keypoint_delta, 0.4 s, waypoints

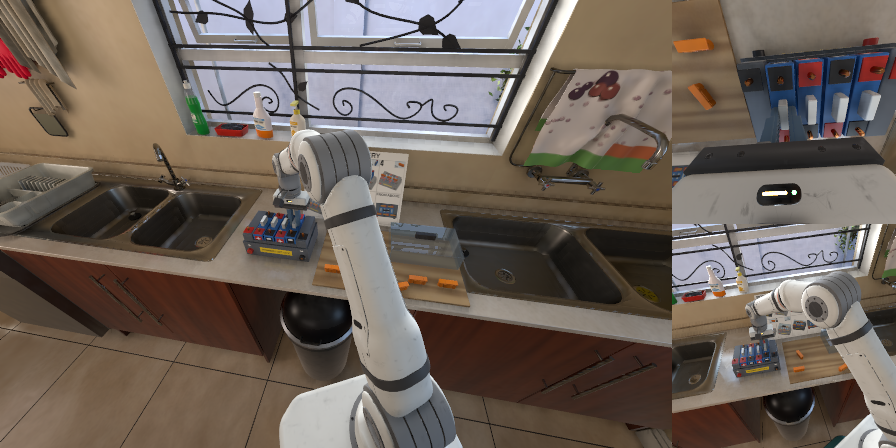R -146 547 640, 0 100 0, -99 0 17, 12. Base. Camera 673, 0 66 75, 100 0 0

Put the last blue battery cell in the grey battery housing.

R500509499488499503511499499 B500500500
